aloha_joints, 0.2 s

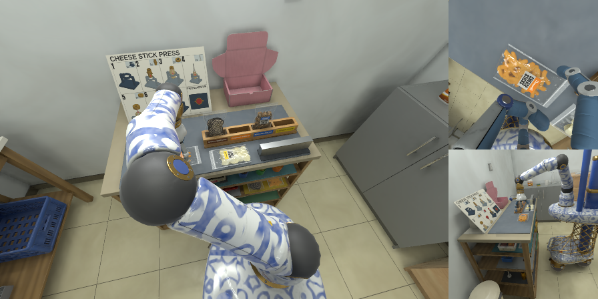R joints 92 -44 113 96 53 71 80, 392 362 879, -5 15 -99, 29 -94 -16, 92, tips 0 27 97, 59 34 146, -58 34 146. Torso joints 423. Base. Camera 12 154 1437, 58 2 -82, 4 -100 0
[1.609, -0.771, 1.970, 1.682, 0.927, 1.246, 1.390, 0.65, 0.000, 0.027, 0.097, 0.059, 0.034, 0.146, -0.058, 0.034, 0.146, 0.423, 0.000, 0.000, 0.000]

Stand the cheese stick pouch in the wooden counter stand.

[1.617, -0.795, 1.996, 1.708, 0.964, 1.201, 1.353, 0.65, 0.000, 0.028, 0.098, 0.059, 0.035, 0.146, -0.058, 0.034, 0.146, 0.423, 0.000, 0.000, 0.000]
